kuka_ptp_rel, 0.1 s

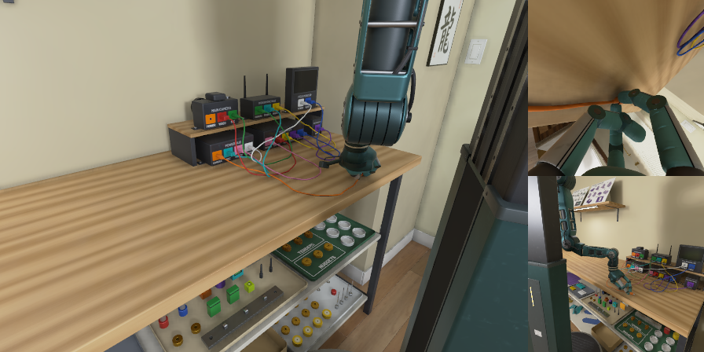R joints 81 -2 90 -2 -83 19, 105 -392 10, -12 -70 -71, -11 -70 71, 20, tips 0 30 106, 11 6 150, -11 6 150. Torso joints 815. Base. Camera 61 460 370, 36 -83 -42, -92 -40 1

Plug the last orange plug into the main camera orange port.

PTP_REL {A1 -1.47, A2 0.41, A3 2.57, A4 0.20, A5 -2.50, A6 -1.29}
GRIP(5.0)
